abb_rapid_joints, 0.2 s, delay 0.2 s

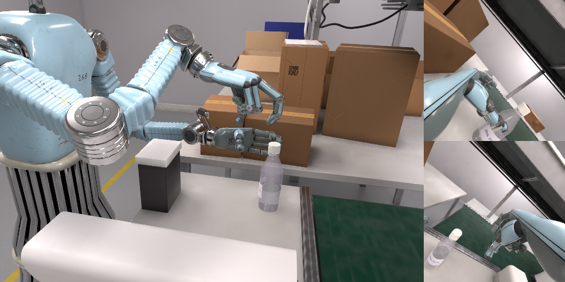R joints 70 33 -45 111 19 -103 67, 599 -22 297, 15 -4 -99, 98 -9 16, 58, tips 16 52 128, 25 127 127, 7 127 127, -9 63 71, -21 60 63. L joints 8 20 -8 99 21 -9 89, 610 150 153, 48 -88 0, -88 -48 0, 105, tips 16 -28 127, 25 -150 127, 7 -150 127, -11 -150 123, -27 -153 106. Torso joints 394. Camera 657 -730 542, -20 90 -40, 97 23 2
T_ROB_R: MoveAbsJ [69.8,32.8,-45.0,111.3,19.5,-103.2,66.7], vmax, fine, tool0;
T_ROB_R: g_MoveTo 58.3;
T_ROB_R: Set_thumb [16.3,52.3,127.7];
T_ROB_R: Set_index [25.3,126.9,127.4];
T_ROB_R: Set_middle [6.8,127.3,127.0];
T_ROB_R: Set_ring [-9.4,62.8,71.1];
T_ROB_R: Set_little [-20.8,60.3,63.1];
T_ROB_L: MoveAbsJ [8.4,19.8,-8.3,99.1,20.9,-9.0,89.4], vmax, fine, tool0;
T_ROB_L: g_MoveTo 105.3;
T_ROB_L: Set_thumb [16.2,-28.1,126.5];
T_ROB_L: Set_index [25.1,-149.9,127.1];
T_ROB_L: Set_middle [6.6,-149.9,127.4];
T_ROB_L: Set_ring [-10.8,-149.8,122.7];
T_ROB_L: Set_little [-27.4,-152.9,105.6];
Set_torso [393.7];

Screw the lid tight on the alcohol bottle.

T_ROB_R: g_MoveTo 58.6;
T_ROB_R: Set_thumb [16.3,50.9,127.4];
T_ROB_R: Set_index [25.3,127.1,127.4];
T_ROB_R: Set_middle [6.8,127.5,127.0];
T_ROB_R: Set_ring [-9.5,62.8,70.6];
T_ROB_R: Set_little [-20.4,60.6,62.5];
T_ROB_L: MoveAbsJ [7.5,21.9,-8.0,100.7,22.2,-9.0,90.1], vmax, fine, tool0;
T_ROB_L: g_MoveTo 105.0;
T_ROB_L: Set_thumb [16.5,-28.5,126.3];
T_ROB_L: Set_index [25.0,-150.7,127.3];
T_ROB_L: Set_middle [6.5,-149.9,128.0];
T_ROB_L: Set_ring [-10.7,-150.0,122.7];
T_ROB_L: Set_little [-27.6,-152.6,105.2];
